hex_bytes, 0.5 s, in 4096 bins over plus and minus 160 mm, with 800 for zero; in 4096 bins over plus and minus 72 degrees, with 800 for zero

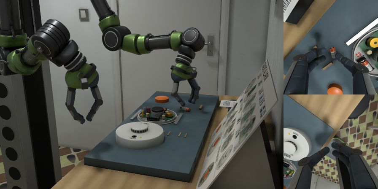R -169 299 812, -1 100 0, -94 0 -35, 5, tips 0 -11 146, 12 10 147, -12 10 146. L 167 362 1127, 18 98 -4, -91 15 -39, 22, tips 0 20 145, 12 -20 146, -12 -19 146. Base. Camera 431, -1 28 96, 100 3 0

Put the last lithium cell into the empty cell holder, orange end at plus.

7FD8047FE800800800F698008008008008008008008008008077FD7B4941905BC1D038008078098007FE80E800800813800800800
